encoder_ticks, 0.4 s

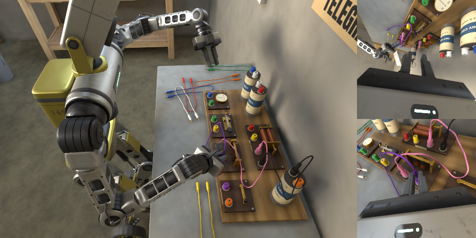R joints 2 18 -10 119 -142 64 160, 464 -120 90, 63 52 -58, 64 -77 0, 10. L joints 48 67 -35 102 111 -73 135, 464 246 258, 25 -70 -67, 94 33 1, 24. Torso joints 412. Base. Camera 291 -582 845, 1 66 -75, 100 -4 -2
2069,2252,1931,3399,438,2780,3865,10,2599,2814,1647,3209,3313,1221,3585,24,412,0,0,2048

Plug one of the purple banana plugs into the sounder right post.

2061,2249,1928,3384,436,2764,3853,0,2600,2813,1646,3208,3313,1221,3585,24,412,0,0,2048
